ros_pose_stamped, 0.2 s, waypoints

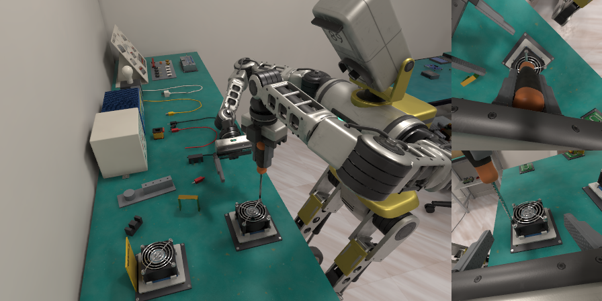R 382 -81 125, 11 92 -38, 99 -12 0, 110. L 356 -10 222, 0 0 -100, -33 94 0, 29. Base. Camera 649 517 694, -28 -76 -59, -93 37 -3
right_pose: {position: {x: 0.3822, y: -0.0809, z: 0.1249}, orientation: {x: -0.623, y: -0.548, z: -0.417, w: 0.371}}
right_gripper: {position: 0.1100}
left_pose: {position: {x: 0.3562, y: -0.0099, z: 0.2224}, orientation: {x: -0.170, y: 0.985, z: 0.002, w: 0.001}}
left_gripper: {position: 0.0291}
base: {forward: 0.0000, left: 0.0000, turn_left: 0.000}

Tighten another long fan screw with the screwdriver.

right_pose: {position: {x: 0.3818, y: -0.0813, z: 0.1251}, orientation: {x: -0.621, y: -0.547, z: -0.419, w: 0.373}}
left_pose: {position: {x: 0.3708, y: -0.0114, z: 0.2310}, orientation: {x: -0.234, y: 0.972, z: 0.002, w: 0.001}}
left_gripper: {position: 0.0003}
